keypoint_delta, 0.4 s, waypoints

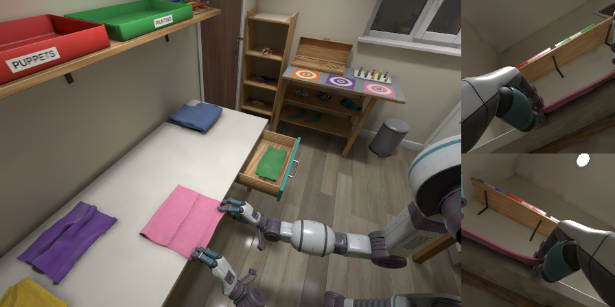R -3 845 540, -94 16 29, -15 -99 8, 0, tips 20 48 154, 31 68 156, 4 63 154. L -91 846 339, -85 18 49, 16 98 -7, 0, tips 21 -47 153, 33 -65 154, 8 -64 154. Base. Camera 1649, 3 68 73, 100 -4 0

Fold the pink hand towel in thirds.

R503499500501503499500504500t506540481i497470486m502487493 L504498498501505501499496501t505464484i496522489m499512494 B500500500
